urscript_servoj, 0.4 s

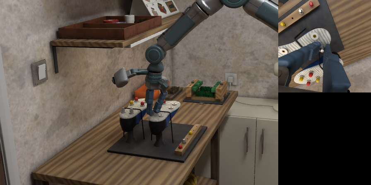R joints 5 49 83 2 40 53, 699 -53 989, 13 1 -99, 86 51 11, 14. Torso joints 303. Camera 476 1542 1557, 16 -94 -29, -99 -15 -5
servoj([0.0864, 0.8636, 1.4529, 0.0310, 0.6961, 0.9317])
rq_move(216)
set_torso([0.303])

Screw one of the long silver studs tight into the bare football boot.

servoj([0.0760, 0.8589, 1.4654, -0.0564, 0.6714, 1.9685])
rq_move(229)
